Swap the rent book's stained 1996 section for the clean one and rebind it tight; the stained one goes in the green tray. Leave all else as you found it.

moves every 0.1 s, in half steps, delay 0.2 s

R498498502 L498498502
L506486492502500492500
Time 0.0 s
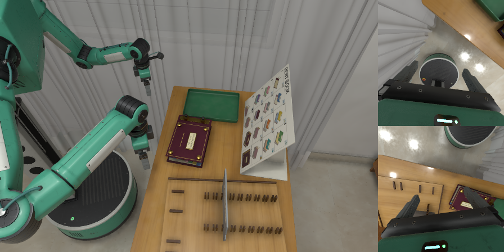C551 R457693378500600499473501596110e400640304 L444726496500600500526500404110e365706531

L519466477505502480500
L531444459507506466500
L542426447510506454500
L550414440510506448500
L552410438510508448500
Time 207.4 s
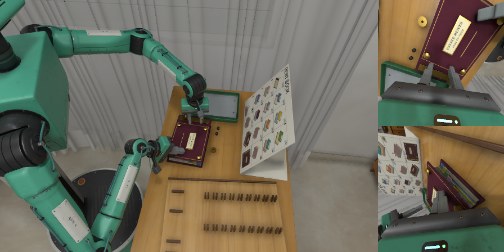C551 R489737409577555531449583479000e415731308 L504729439501600500401501486038e441673512

L550498432498396498500
L546502436498398500500
L542506443498406498500
L531532459498432498500
L519554475500462498500
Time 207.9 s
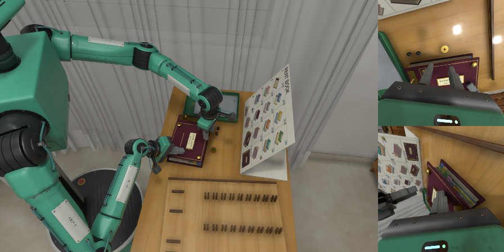C551 R489737409577555531449583479000e415731308 L517730422501600500453501412038e449675488

L508560490500484498500
L502550500e495516486
L498528504
hold
hold
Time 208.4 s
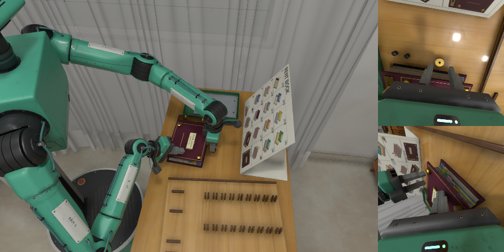C551 R489737409577555531449583479000e415731308 L521743417502600500478501403038e449680476

hold
L502518504
L504536506
L500540506
L498534504
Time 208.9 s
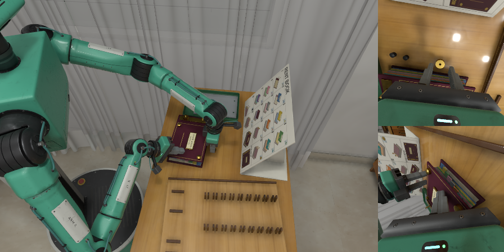C551 R489737409577555531449583479000e415731308 L521746417502600500477501403038e448681476

L498520502
L498506500
hold
L498498500500500500462
hold
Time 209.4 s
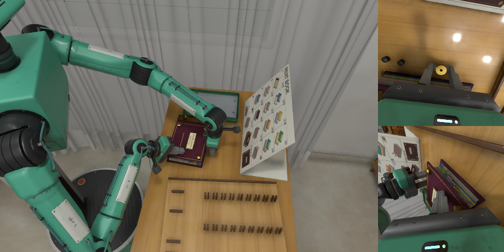C551 R489737409577555531449583479000e415731308 L521752418502600500477501403038e447684474

hold
hold
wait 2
L498470502
L498440502
L498412504
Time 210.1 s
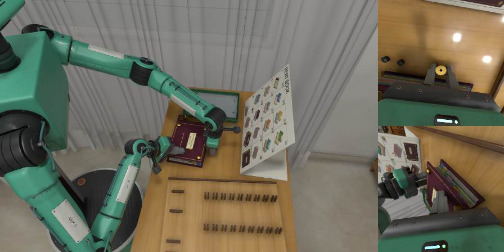C551 R489737409577555531449583479000e415731308 L521752418502600500477501403025e447684474

L496404508500496500500e513458526
L493416518498470500500e509468532
L489444530498440502500e501486534
L485470539498414502500e493504538
L484480547498396500500
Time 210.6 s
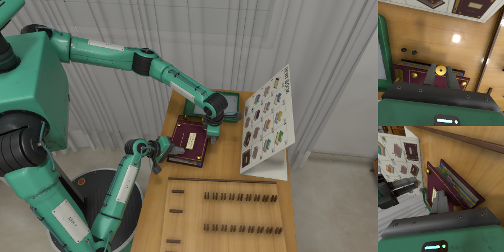C551 R489737409577555531449583479000e415731308 L521732419503600500486500401025e449676481

L482486551498388500500
L480488553498384500500
L480488553498386502500e483522539
L480488553498386502500
L482488553498386500500
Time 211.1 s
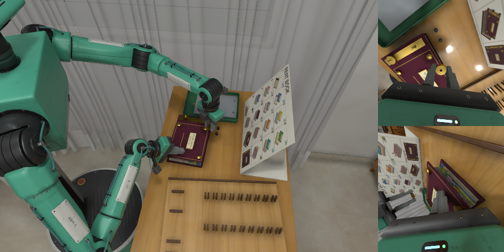C551 R489737409577555531449583479000e415731308 L517726431503600500571498429025e446680492

L480488551500388500500
L482488549500394500500e479524525
L484490541498408500500e483518521
L487492532498430500500
L491494522500452500500
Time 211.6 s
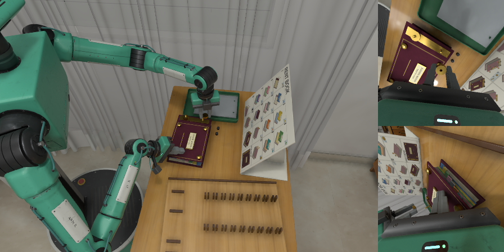C551 R489737409577555531449583479000e415731308 L512723445502600500597498523025e440687502

L496496512500476500500
L498498504500492500500
hold
hold
hold
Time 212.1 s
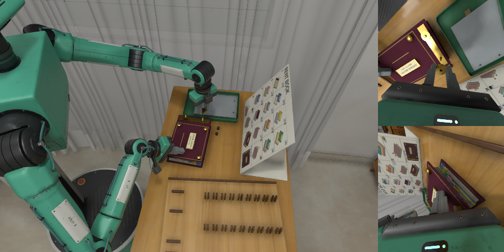C551 R489737409577555531449583479000e415731308 L511722450502600500581498558025e437690504

L498520500
L496542502
L496546502
L498534502
L498524500500500500500
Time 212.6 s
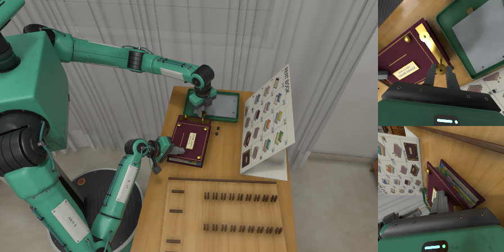C551 R489737409577555531449583479000e415731308 L510728451502600500581498558025e436692504

L498516500
L498508500
hold
hold
hold
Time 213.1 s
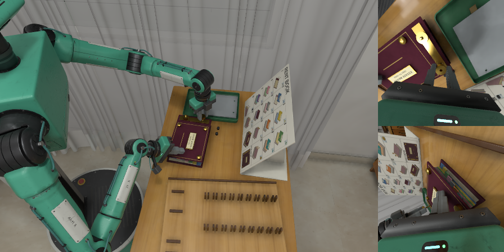C551 R489737409577555531449583479000e415731308 L510733451502600500581498558025e435695504

L498506498
L498512498
L498516500
L498516500500508500500
L498510498500548500500e506486508
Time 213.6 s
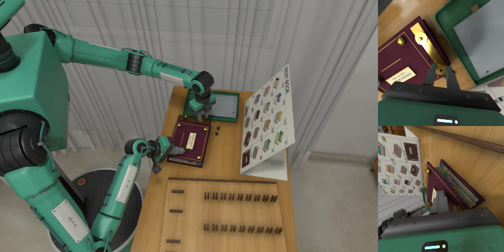C551 R489737409577555531449583479000e415731308 L510735451502600500581498558025e434695503

L498502498500594500500e511472516
L498496498500616500500
L498496498500620500500
L498496498500620500500
L498496498502620500500e512468510
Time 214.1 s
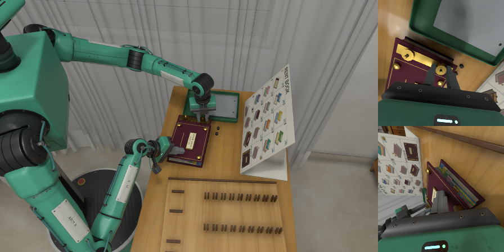C551 R489737409577555531449583479000e415731308 L510737451502600500600498495025e435692506

L498496498502620500500
L498496498502620500500
L498496498502622500500
L498496498502622500500e512470506
L498496498502622500500
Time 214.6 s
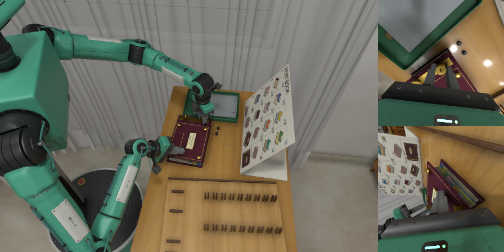C551 R489737409577555531449583479000e415731308 L510738451502600499541499409025e437685509

L496496498502620500500
L498496500502618498500
L498496500502620498500e508476502
L498496500502622498500
L498496500502620498500
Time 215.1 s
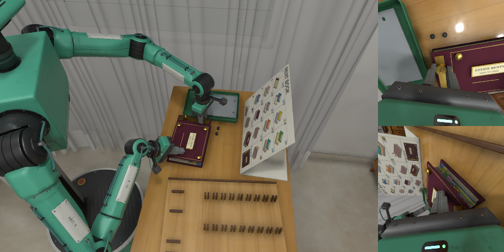C551 R489737409577555531449583479000e415731308 L510738451501600499436500423025e439679512

L498496500502620498500
L498496500502620496500e508478502
L498496500502620496500
L498496500502622498500
L498496500502620498500
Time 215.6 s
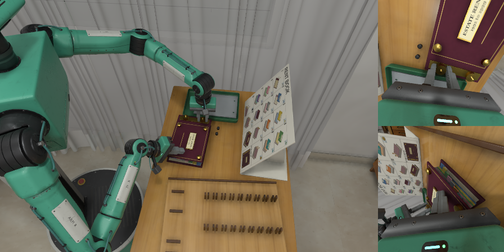C551 R489737409577555531449583479000e415731308 L510738450501600499402501522025e441674512

L498496500500620498500e506482500
L498496500500622498500
L498496500500620498500
L498496500502620500500
L498496500502614500500e506484496
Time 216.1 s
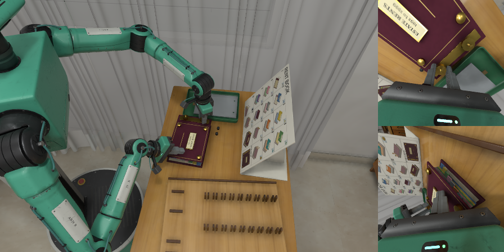C551 R489737409577555531449583479000e415731308 L510738450501600500476501597025e442669513

L498496500502582498500
L498496500500536498510
L498496500500468500508
L498496502500410500500
L498500502500382500500
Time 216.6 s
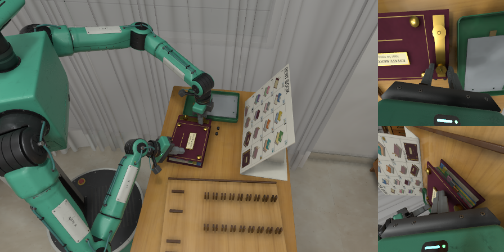C551 R489737409577555531449583479000e415731308 L510737450502600499541500591035e442667513

L498500502500378500500e498514496
L498500500500378500500
L498498498498378500500e500510496
L498500500498376500500
L500498502498378500500
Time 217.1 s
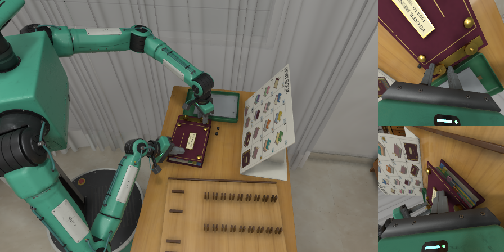C551 R489737409577555531449583479000e415731308 L510737450502600500440501580033e441670513

L498498500498378500500
L498498500500378502500e498514492
L498500500500376502500
L498498500498376500500
L498498500498378500500
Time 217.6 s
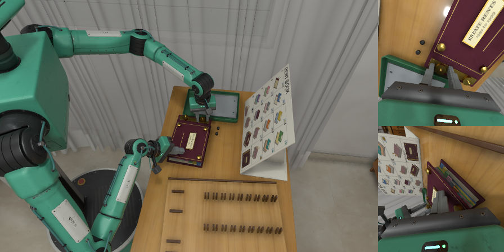C551 R489737409577555531449583479000e415731308 L510737451501600500402501481033e440674513

L498498500498380500500e496518494
L498500500500378500500
L498500500500378500500
L498500500498378502500
L500498500498378500500e496520490
